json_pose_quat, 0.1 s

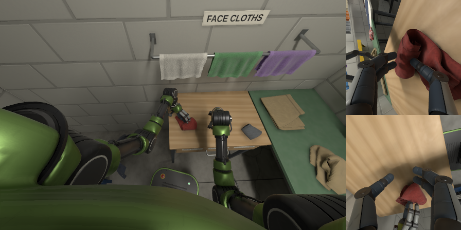R 512 -147 908, 9 -1 -100, -99 10 -9, 40, tips 0 -29 145, 12 28 147, -12 28 147. L 513 20 851, -42 -75 -52, 26 45 -86, 28, tips 0 23 146, 12 -22 147, -12 -22 147. Base. Head 14 60. Camera 98 16 1637, 48 12 -87, 24 -97 0
{"right": {"position": [0.512, -0.147, 0.908], "rotation": [0.030, -0.670, 0.741, -0.034], "gripper": 0.040, "thumb": [0.000, -0.029, 0.145], "index": [0.012, 0.028, 0.147], "middle": [-0.012, 0.028, 0.147]}, "left": {"position": [0.513, 0.020, 0.851], "rotation": [0.124, -0.223, -0.842, 0.475], "gripper": 0.028, "thumb": [0.000, 0.023, 0.146], "index": [0.012, -0.022, 0.147], "middle": [-0.012, -0.022, 0.147]}, "base": [0.000, 0.000, 0.000], "head": [0.243, 1.046]}

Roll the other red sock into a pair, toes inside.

{"left": {"position": [0.520, 0.031, 0.855], "rotation": [0.128, -0.226, -0.843, 0.471], "gripper": 0.026, "thumb": [0.000, 0.022, 0.146], "index": [0.012, -0.021, 0.147], "middle": [-0.012, -0.021, 0.147]}}
